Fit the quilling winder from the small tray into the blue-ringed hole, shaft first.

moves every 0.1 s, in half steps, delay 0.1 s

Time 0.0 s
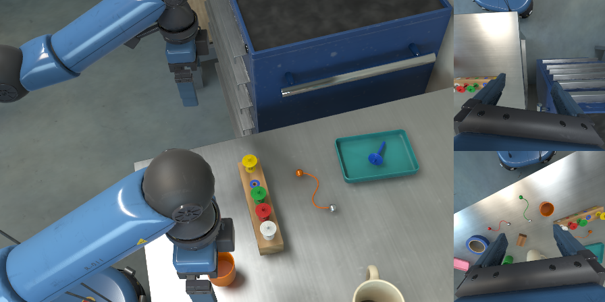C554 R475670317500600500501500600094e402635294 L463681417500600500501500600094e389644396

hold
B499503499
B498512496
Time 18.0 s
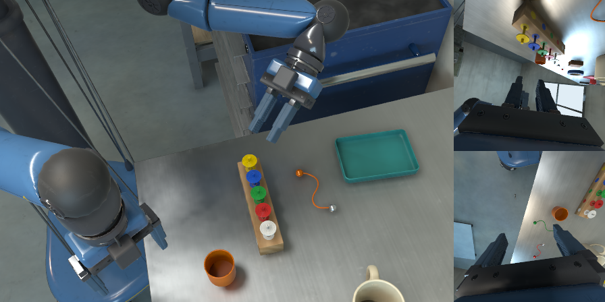C554 R446670320500600500576500565094e381635360 L496682383445551434577500436030e452645447

hold
hold
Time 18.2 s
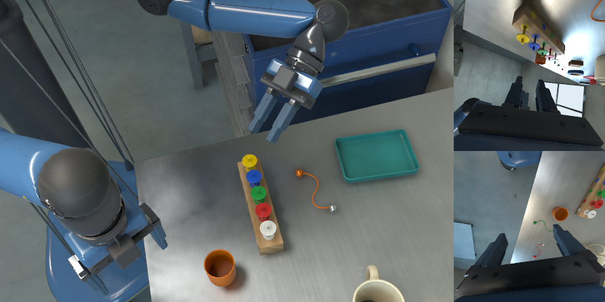C554 R446670320500600500576500565094e381635360 L495682383445551434577500436030e452645447

hold
hold
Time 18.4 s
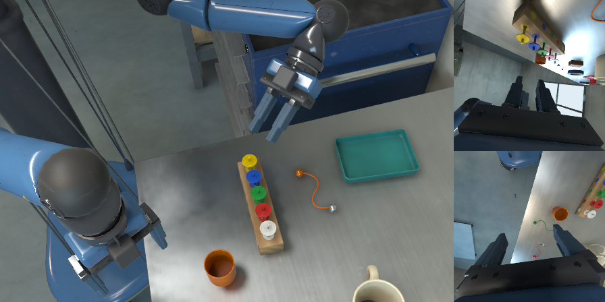C554 R446670320500600500576500565094e381635360 L495682383445551434577500436030e452645447

done
